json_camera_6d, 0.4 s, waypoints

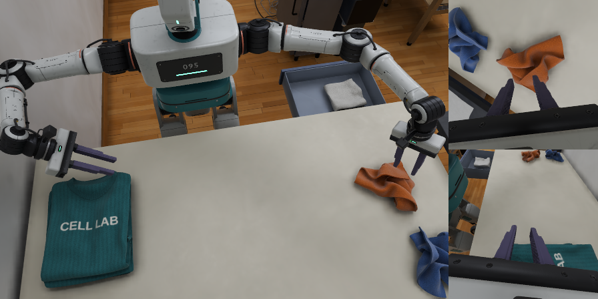R -351 50 969, 78 29 56, 0 89 -46, 32. L 590 56 1024, 21 62 76, -70 -45 56, 45. Base. Camera 1871, -2 -46 -89
{"right": {"position": [-0.351, 0.050, 0.969], "rotation": [0.630, -0.355, -0.690, -0.002, 0.889, -0.459], "gripper": 0.032}, "left": {"position": [0.590, 0.056, 1.024], "rotation": [-0.684, 0.648, -0.335, -0.698, -0.446, 0.561], "gripper": 0.045}, "base": [0.000, 0.000, 0.000]}

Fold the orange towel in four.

{"right": {"position": [-0.350, 0.051, 0.969], "rotation": [0.630, -0.355, -0.690, -0.001, 0.889, -0.459], "gripper": 0.032}, "left": {"position": [0.620, 0.061, 1.031], "rotation": [-0.710, 0.631, -0.312, -0.664, -0.453, 0.594], "gripper": 0.045}, "base": [0.000, 0.000, 0.000]}
